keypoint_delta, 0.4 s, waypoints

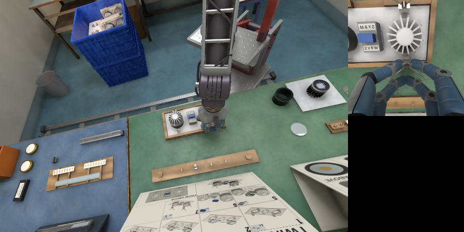R 48 598 271, 0 100 0, 99 0 15, 12, tips 19 -12 145, 18 16 146, -18 3 146, -18 -6 146. Base. Camera 655, -15 87 47, 99 17 0

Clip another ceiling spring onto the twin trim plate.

R499506501511501503488501499t500530481i500457471m500457463r500544465 B500500500
